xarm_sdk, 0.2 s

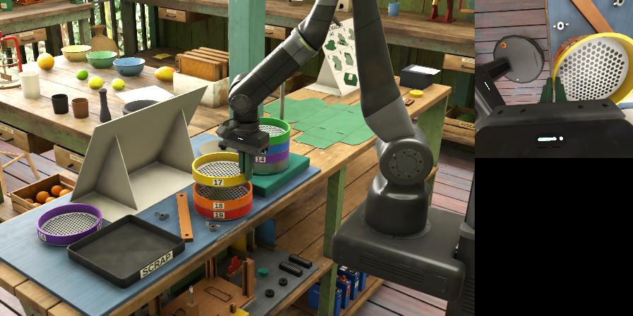R 426 94 137, -1 0 -100, 100 -7 -1, 5. Camera -261 1218 796, 49 -77 -42, -84 -54 0
arm.set_servo_cartesian([425.8, 94.0, 136.5, -179.7, 0.0, 86.2])
arm.set_gripper_position(35)

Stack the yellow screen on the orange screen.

arm.set_servo_cartesian([426.1, 94.3, 124.7, -179.9, 0.0, 86.2])
arm.set_gripper_position(4)
